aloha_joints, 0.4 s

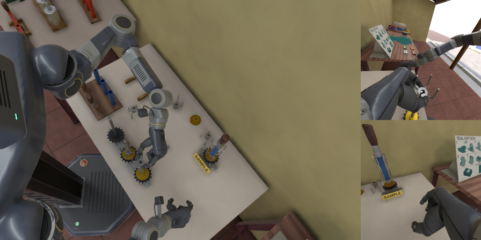R joints 66 67 -121 106 18 -30 100, 471 -126 873, 8 55 -83, 99 -15 0, 32, tips 15 14 124, 15 79 126, 7 44 75, -10 40 67, -21 39 60. L joints 53 77 -101 108 126 -46 -4, 322 2 1027, -61 -46 -65, -60 80 -1, 12, tips 16 -28 124, 16 -64 125, 7 -45 62, -10 -43 56, -22 -41 51. Torso joints 620. Base. Camera 358 -216 1946, 11 38 -92, 99 -3 10
[0.927, 1.338, -1.762, 1.891, 2.196, -0.800, -0.062, 0.13, 0.016, -0.028, 0.124, 0.016, -0.064, 0.125, 0.007, -0.045, 0.062, -0.010, -0.043, 0.056, -0.022, -0.041, 0.051, 1.150, 1.164, -2.113, 1.852, 0.309, -0.524, 1.754, 0.33, 0.015, 0.014, 0.124, 0.015, 0.079, 0.126, 0.007, 0.044, 0.075, -0.010, 0.040, 0.067, -0.021, 0.039, 0.060, 0.620, 0.000, 0.000, 0.000]

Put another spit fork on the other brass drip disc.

[0.936, 1.240, -1.846, 1.834, 2.141, -0.782, -0.149, 0.00, 0.018, -0.047, 0.118, 0.018, -0.045, 0.119, 0.007, -0.045, 0.062, -0.010, -0.043, 0.056, -0.021, -0.041, 0.052, 1.150, 1.163, -2.114, 1.852, 0.308, -0.524, 1.754, 0.33, 0.015, 0.014, 0.124, 0.015, 0.079, 0.126, 0.006, 0.044, 0.074, -0.010, 0.040, 0.067, -0.021, 0.039, 0.060, 0.621, 0.000, 0.000, 0.000]
